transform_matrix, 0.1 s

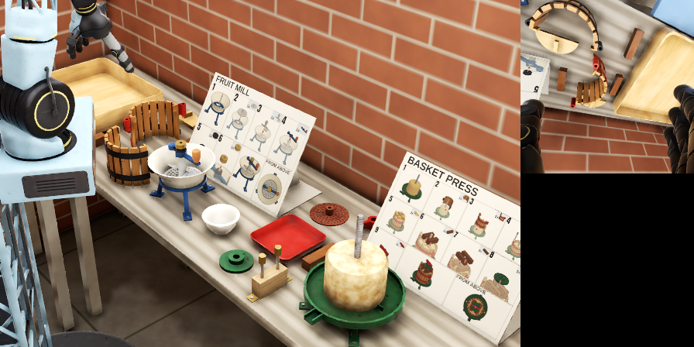R 202 496 366, 14 35 -93, -76 64 12, 152, tips 0 -92 176, 30 90 178, 0 90 178, -30 90 178. Base. Camera 278 -1556 1218, 16 83 -53, 98 -18 0
matrix: -0.637 -0.758 0.139 0.202 -0.687 0.640 0.345 0.496 -0.351 0.124 -0.928 0.366; gripper: 0.152; thumb: 0.000 -0.092 0.176; index: 0.030 0.090 0.178; middle: 0.000 0.090 0.178; ring: -0.030 0.090 0.178
base: 0.000 0.000 0.000

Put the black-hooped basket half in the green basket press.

matrix: -0.556 -0.820 0.136 0.198 -0.749 0.566 0.344 0.489 -0.359 0.089 -0.929 0.336; gripper: 0.142; thumb: 0.000 -0.082 0.176; index: 0.030 0.080 0.178; middle: 0.000 0.080 0.178; ring: -0.030 0.080 0.178
